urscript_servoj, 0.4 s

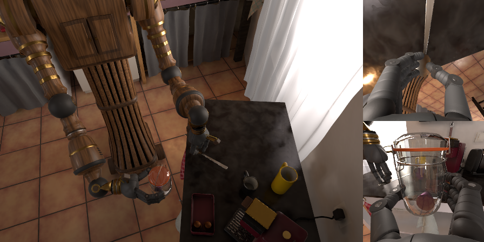R joints 42 -9 21 94 -67 -32, 688 98 999, 28 96 -1, 96 -28 6, 74, tips 0 -49 145, 23 44 146, 0 42 146, -23 40 146. L joints 19 9 90 7 -107 127, 557 305 941, 3 3 -100, 60 -80 -1, 13, tips 0 14 144, 23 -8 144, 0 -17 148, -23 -15 146. Torso joints 907. Camera 1067 69 1870, -58 18 -79, 32 95 -2
servoj([0.7375, -0.1613, 0.3719, 1.6417, -1.1644, -0.5551]) # right
rq_move(106) # right
set_thumb([0.000, -0.049, 0.145]) # right
set_index([0.023, 0.044, 0.146]) # right
set_middle([0.000, 0.042, 0.146]) # right
set_ring([-0.023, 0.040, 0.146]) # right
servoj([0.3297, 0.1576, 1.5680, 0.1268, -1.8669, 2.2096]) # left
rq_move(228) # left
set_thumb([0.000, 0.014, 0.144]) # left
set_index([0.023, -0.008, 0.144]) # left
set_middle([0.000, -0.017, 0.148]) # left
set_ring([-0.023, -0.015, 0.146]) # left
set_torso([0.907])

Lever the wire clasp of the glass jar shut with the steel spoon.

servoj([0.7425, -0.1627, 0.3655, 1.6416, -1.1656, -0.5561]) # right
rq_move(136) # right
set_thumb([0.000, -0.024, 0.142]) # right
set_index([0.023, 0.027, 0.145]) # right
set_middle([0.000, 0.026, 0.145]) # right
set_ring([-0.023, 0.025, 0.144]) # right
servoj([0.3720, 0.1704, 1.4147, 0.1703, -1.7847, 2.3335]) # left
rq_move(254) # left
set_thumb([0.000, 0.004, 0.139]) # left
set_middle([0.000, -0.007, 0.143]) # left
set_ring([-0.023, -0.007, 0.144]) # left
